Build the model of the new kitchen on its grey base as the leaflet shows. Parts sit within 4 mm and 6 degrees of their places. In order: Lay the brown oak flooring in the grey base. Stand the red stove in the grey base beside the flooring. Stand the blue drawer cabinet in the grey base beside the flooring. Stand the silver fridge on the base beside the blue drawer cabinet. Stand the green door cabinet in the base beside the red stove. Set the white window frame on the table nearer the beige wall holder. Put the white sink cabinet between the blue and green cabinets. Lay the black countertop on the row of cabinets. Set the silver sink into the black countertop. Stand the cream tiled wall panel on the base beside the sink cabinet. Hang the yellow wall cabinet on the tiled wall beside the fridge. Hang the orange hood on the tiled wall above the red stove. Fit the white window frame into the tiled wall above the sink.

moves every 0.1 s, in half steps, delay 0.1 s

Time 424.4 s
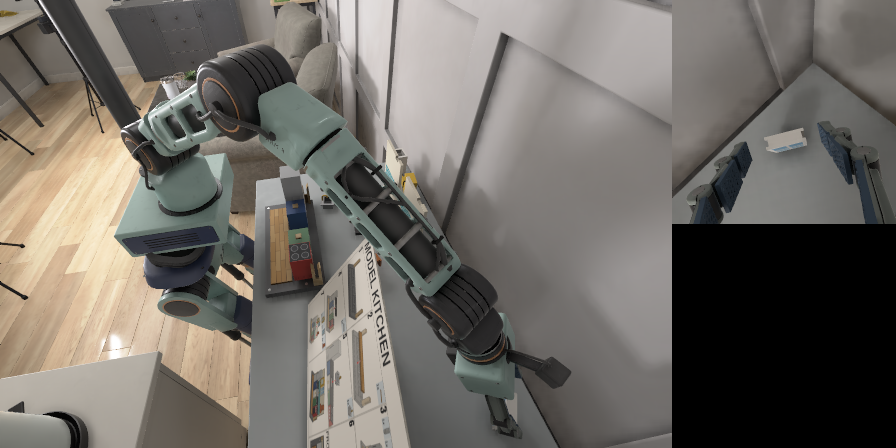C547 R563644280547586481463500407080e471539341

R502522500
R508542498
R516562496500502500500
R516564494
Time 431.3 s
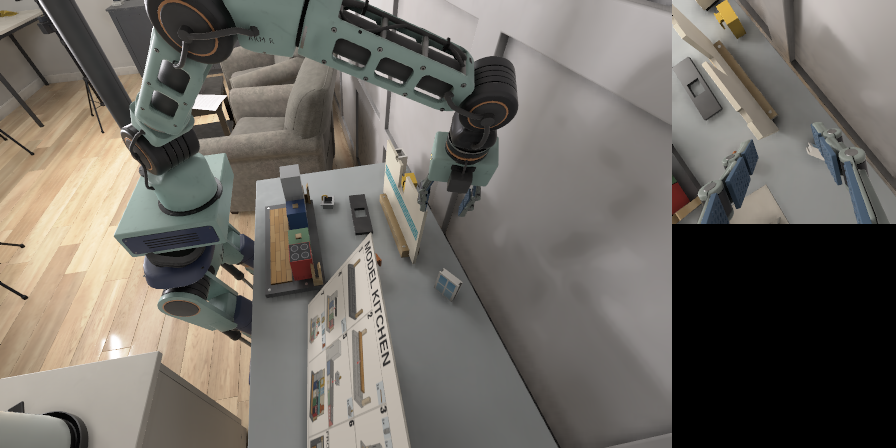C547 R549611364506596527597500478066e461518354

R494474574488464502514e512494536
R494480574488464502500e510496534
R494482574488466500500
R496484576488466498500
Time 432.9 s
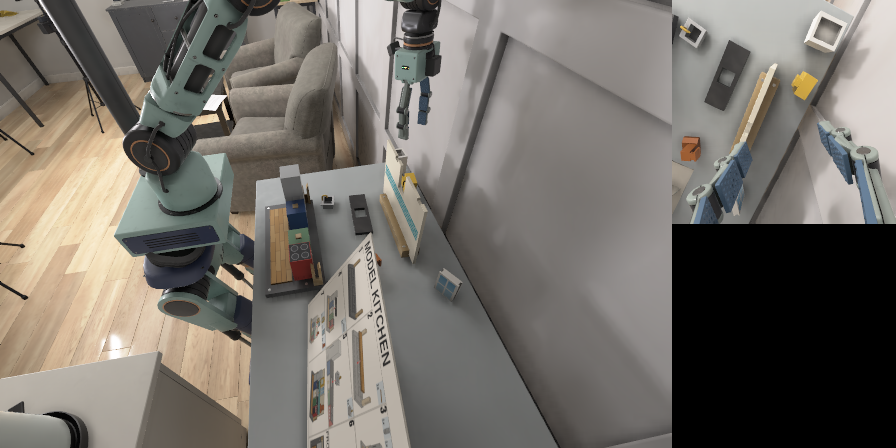C547 R544604431508599492564501577080e466515390

R494524572494466490500
R494528570494466490500e506510526
R494534570496464488500
R494540566498464486500
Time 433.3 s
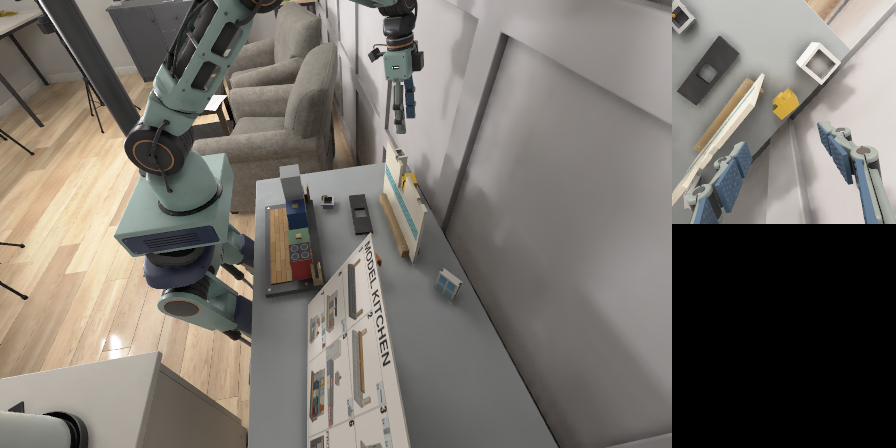C547 R543609448519598490541501591080e467516397

R494546562498464486500
R494552556498464486500
R496560548500466486500
R496564538500466488500
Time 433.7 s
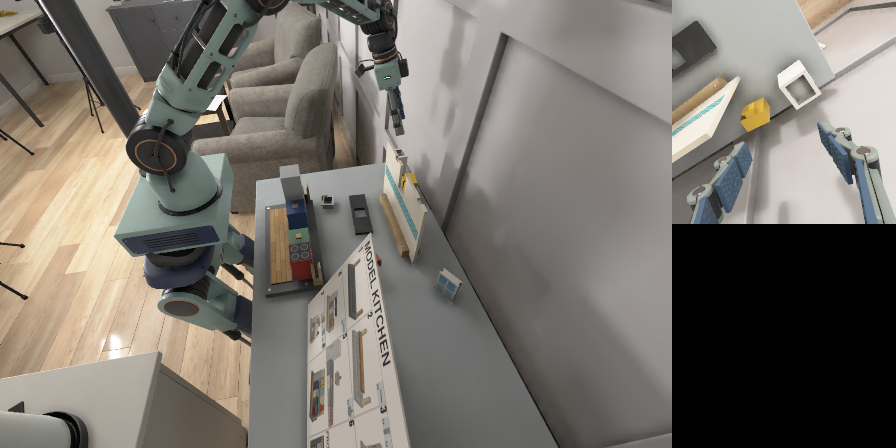C547 R542619461530595495514501599080e468518403

R498570530500466488500e514516508
R498576522502466488500e516518506
R498568512502474490500e512516508
R498552506502486494500
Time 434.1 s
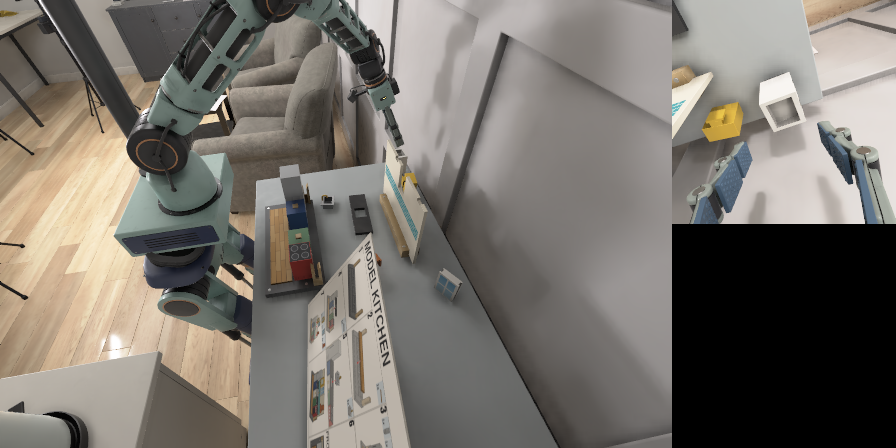C547 R541635469539592504488501599080e471522406

R498528502502494498500
R500512500
hold
hold
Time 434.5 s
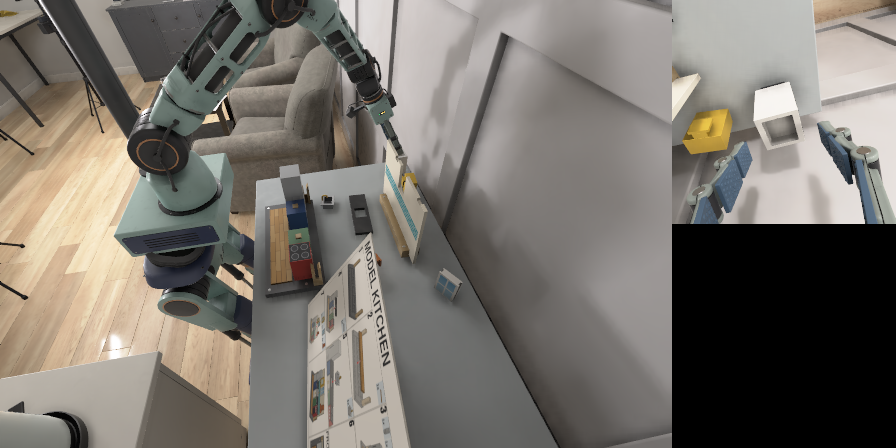C547 R541642469541591508481500598080e472524408

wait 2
R500498500
hold
R500498500
hold
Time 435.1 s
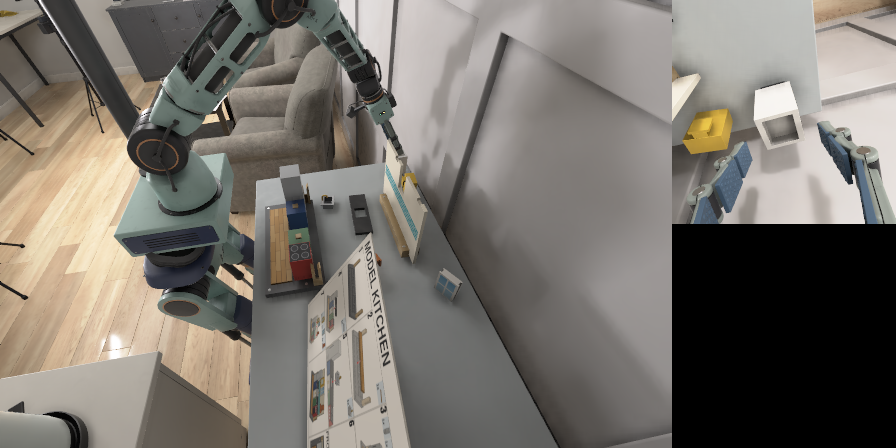C547 R541642469541591508481500598080e472524407

hold
hold
R508512498
R514528498
R518552500
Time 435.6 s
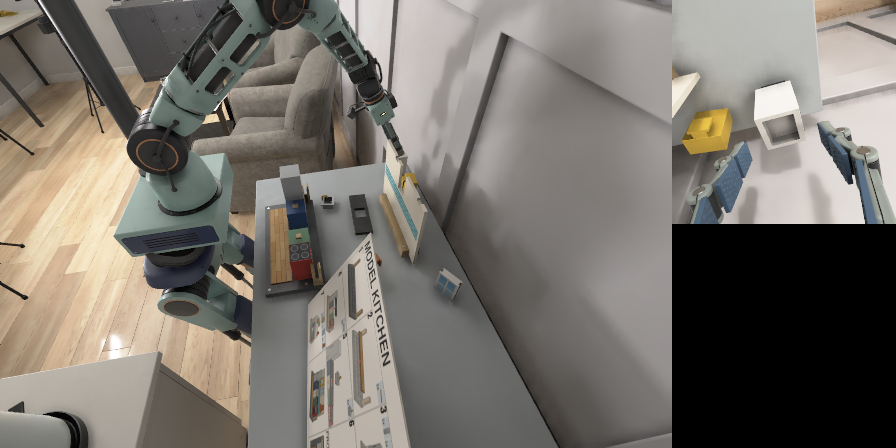C547 R542644469541591508481500598080e473525408

R516564504
R512554504
R506532502
R502514498
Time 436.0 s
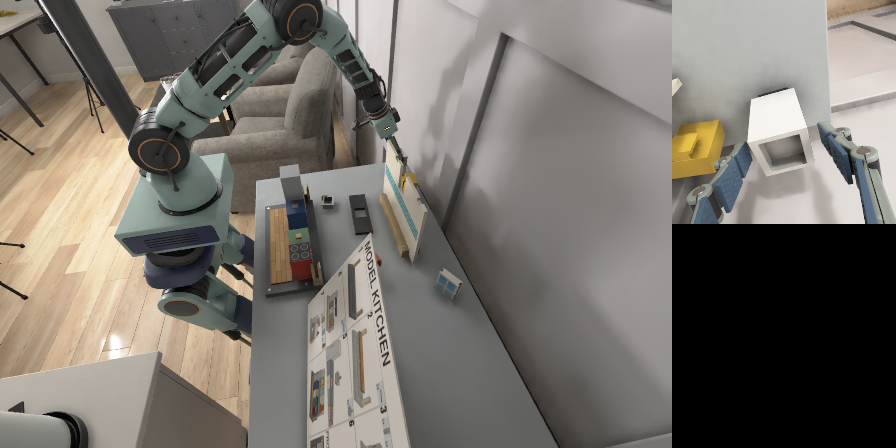C547 R545655470541591507481501598080e477532412

R500504500
hold
R500500500500500500460
R500500500500500500460
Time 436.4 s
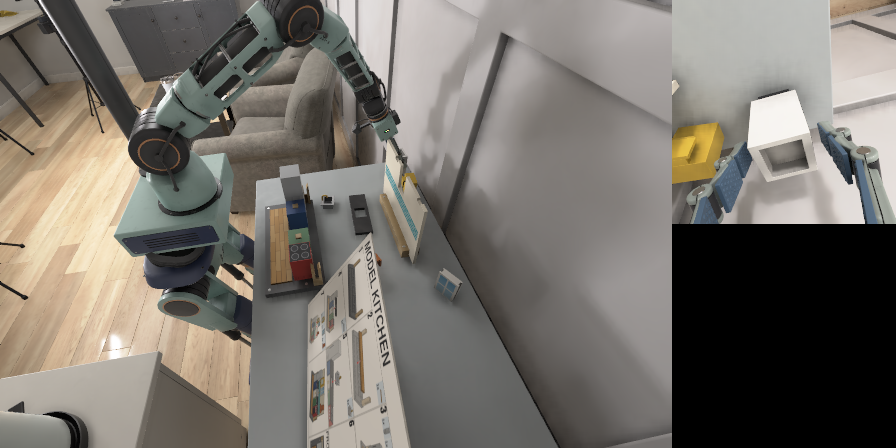C547 R545656470541591508481500598080e477533412

R500498500500500500460
R500498500500500500460
R500500500500500500460
R500500500500500500490
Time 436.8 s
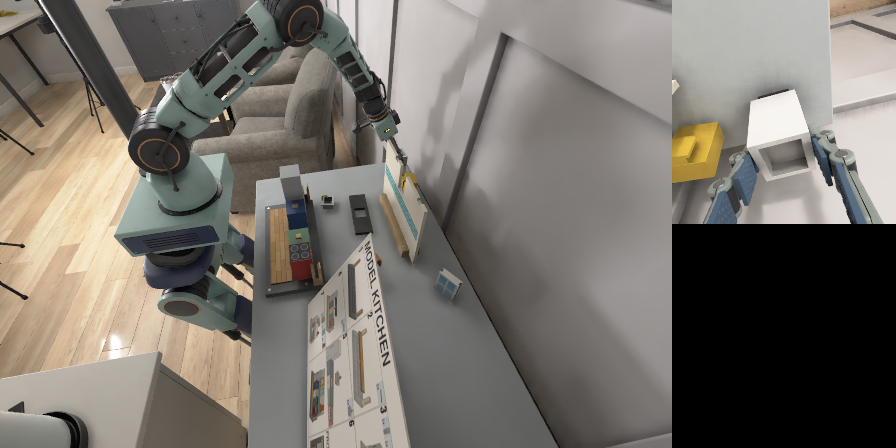C547 R545656470541591508481500598053e477533412

R500498500500500500490
R500486500500498500490
R500468500
R494438498500490500500e488468464
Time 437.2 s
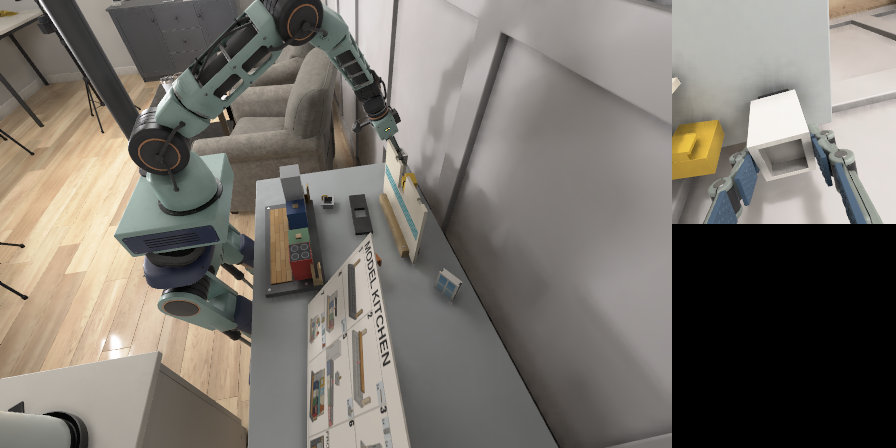C547 R545654470541591508480501598053e477533412

R488414496500480500500e482454446
R478406490500472500500e474448436
R468410486500466500500e470448428
R458418478500462500500
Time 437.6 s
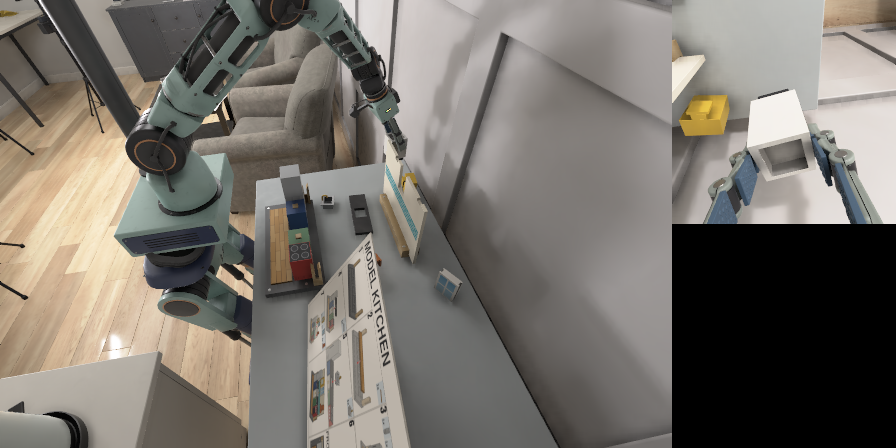C547 R542636468540591514465501593053e473523402

R450424470500462500500
R442436462500462500500
R436444454500462502500
R436454448500464502500
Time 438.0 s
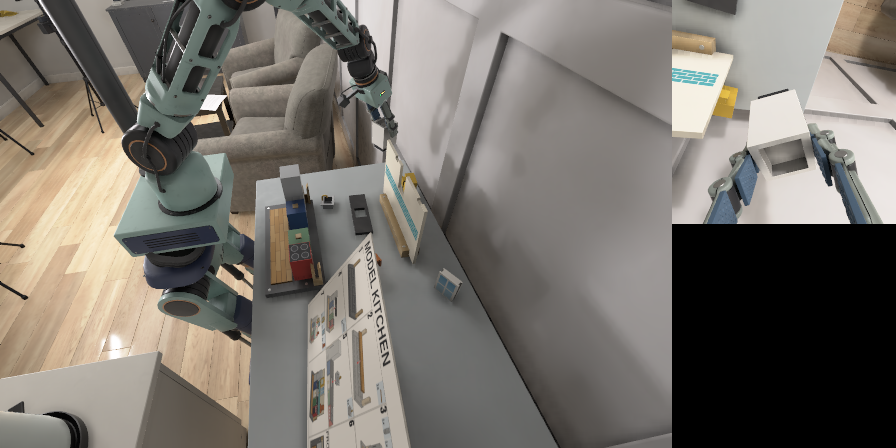C547 R530621461535590525440501580053e464512385

R434462442500462500500e456484404
R434470438500462500500e458496398
R434474432500462502500e460508394
R436480430500462502500e462522390
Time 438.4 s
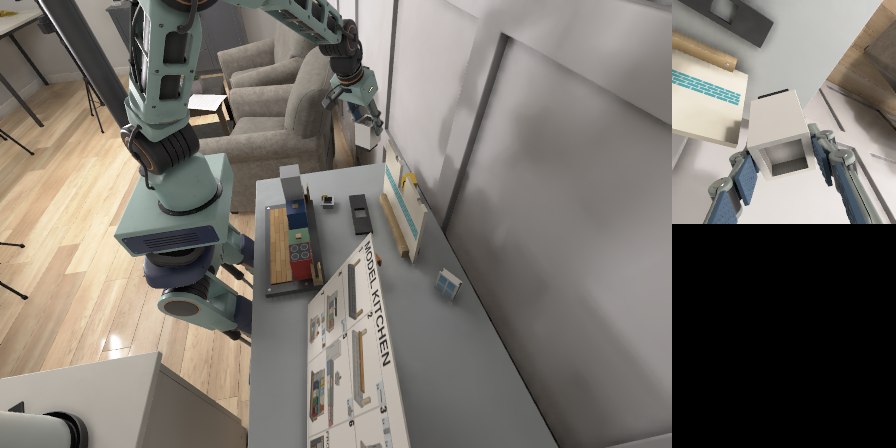C547 R516613448526590533420501560053e453508365

R440484428500462502500
R442488424500462502500
R446492420500462502500
R450496418500462502500
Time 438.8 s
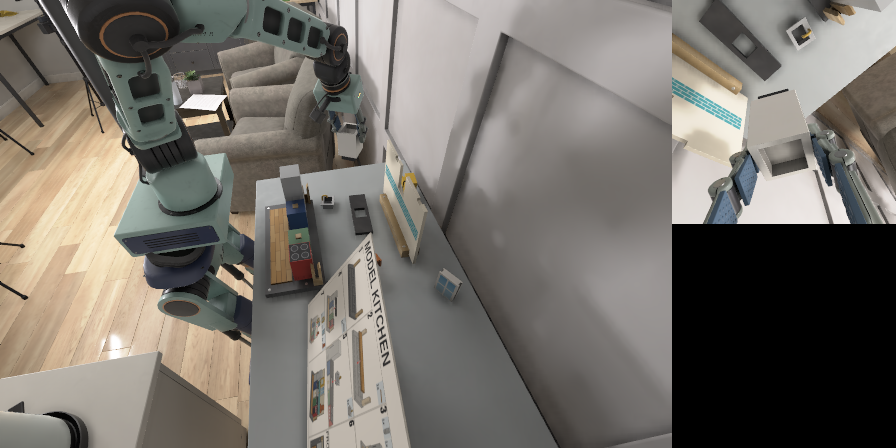C547 R502610432516591539406501535053e444514341

R452500418500464502500
R454504414500462500500
R460506412500462500500
R466512410500464502500
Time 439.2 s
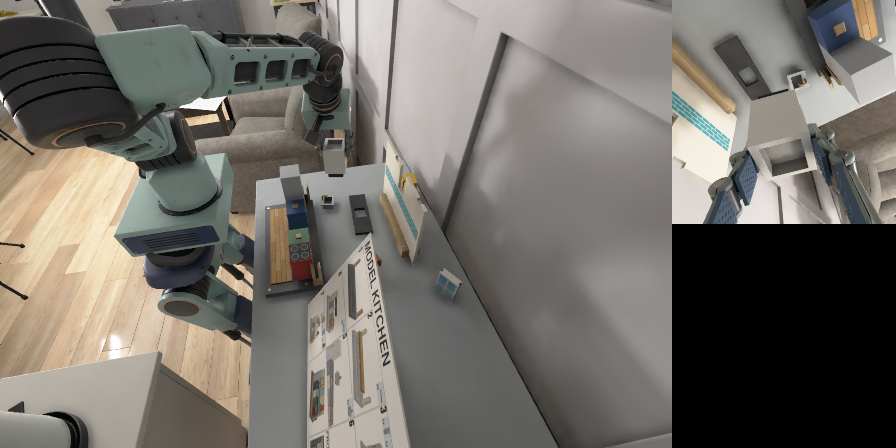C547 R492610413504591542400501508053e434527321

R472522412500464502500
R480540422498468500500e480564458
R488552440498476500500
R494548468
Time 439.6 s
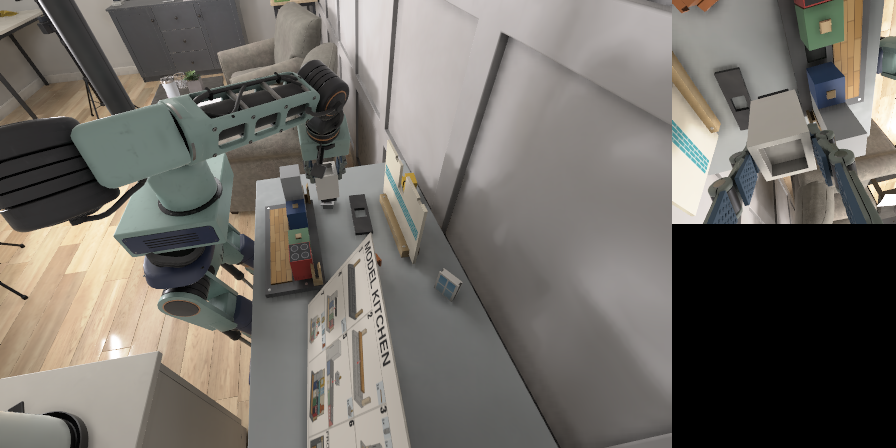C547 R487617396493591542401501483053e427542309

R498536490
R500520500
hold
R500500498
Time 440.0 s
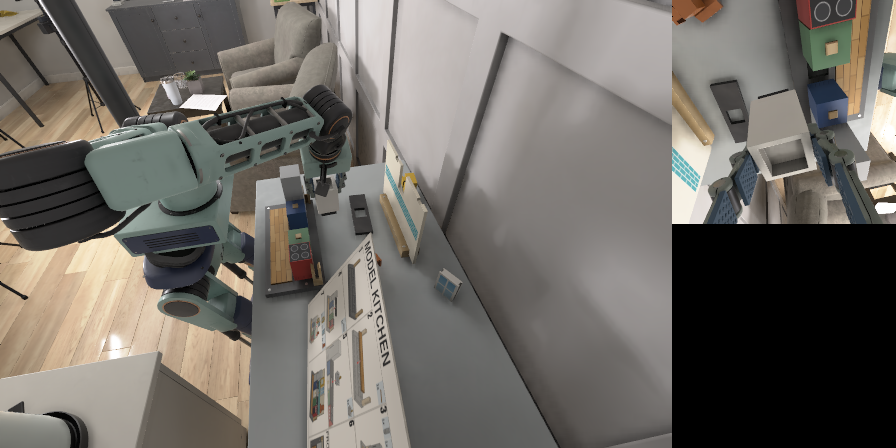C547 R486623393492591541402500480053e427546307

hold
B498500500
B490503497
B476507493
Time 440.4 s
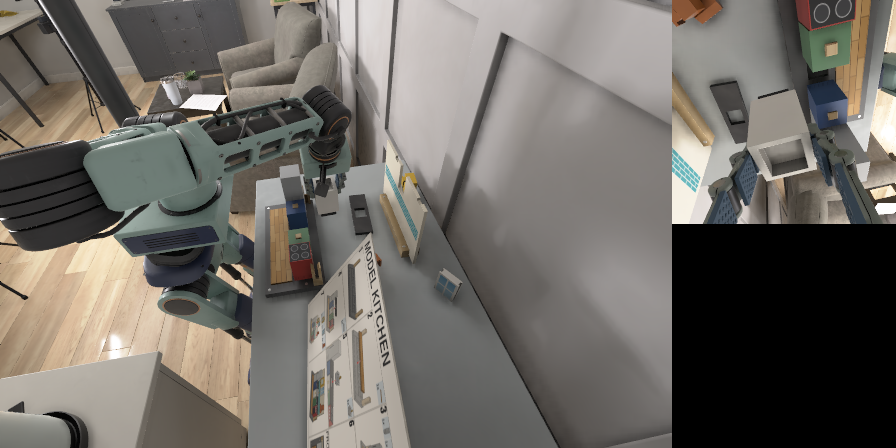C547 R485623393492591541402500480053e426546306

B463511489
B457512488
B460511488
B471508491
